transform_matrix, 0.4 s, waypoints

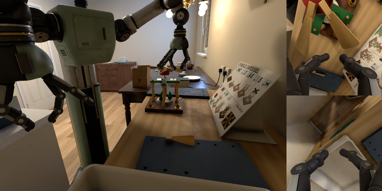R 523 -384 240, 0 1 -100, 10 99 1, 23, tips 0 -21 145, 23 102 129, 0 19 147, -23 102 129. L 488 256 265, -2 -1 -100, 64 77 -2, 21, tips 0 20 145, 23 -101 131, 0 -18 147, -23 -100 131. Base. Camera 867 -437 371, -64 70 -32, 74 67 -5
right matrix: -0.995 0.102 -0.001 0.523 0.102 0.995 0.015 -0.384 0.003 0.014 -1.000 0.240; gripper: 0.023; thumb: 0.000 -0.021 0.145; index: 0.023 0.102 0.129; middle: 0.000 0.019 0.147; ring: -0.023 0.102 0.129
left matrix: -0.770 0.637 -0.023 0.488 0.637 0.770 -0.009 0.256 0.012 -0.021 -1.000 0.265; gripper: 0.021; thumb: 0.000 0.020 0.145; index: 0.023 -0.101 0.131; middle: 0.000 -0.018 0.147; ring: -0.023 -0.100 0.131
base: 0.000 0.000 0.000

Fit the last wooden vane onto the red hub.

right matrix: -0.995 0.102 0.000 0.522 0.102 0.995 0.015 -0.384 0.002 0.015 -1.000 0.240; thumb: 0.000 -0.021 0.146; index: 0.023 0.103 0.130; ring: -0.023 0.103 0.130
left matrix: -0.972 0.235 -0.025 0.537 0.236 0.970 -0.064 0.151 0.009 -0.068 -0.998 0.207; thumb: 0.000 0.020 0.146; index: 0.023 -0.104 0.128; middle: 0.000 -0.019 0.146; ring: -0.023 -0.103 0.129
